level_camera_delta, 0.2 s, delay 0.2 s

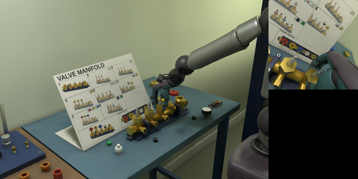R 106 548 1128, -1 100 -2, -61 1 79, 27, tips 15 25 124, 24 67 125, 5 67 126, -10 43 56, -22 42 51. Base. Camera 632, 0 38 92, 100 1 0

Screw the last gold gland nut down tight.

R499499501502562499485t506530489i497483494m500484493r500501500l500500500 B500500500
